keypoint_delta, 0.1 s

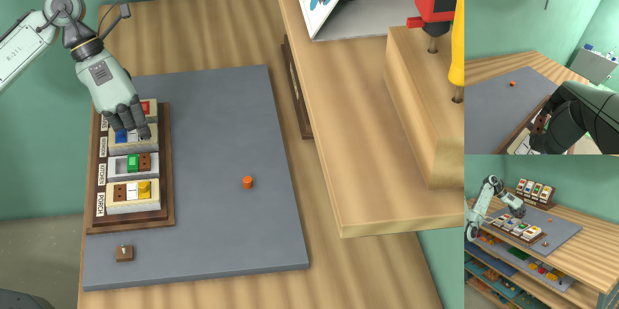R -226 956 1133, 25 96 11, 36 1 -93, 23, tips 19 27 149, 20 84 150, 8 54 76, -14 51 67. Camera 1071, -3 68 73, 100 5 0

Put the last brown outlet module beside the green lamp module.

R467505466514501472492500496t501513498i502487498m500499501r500499501
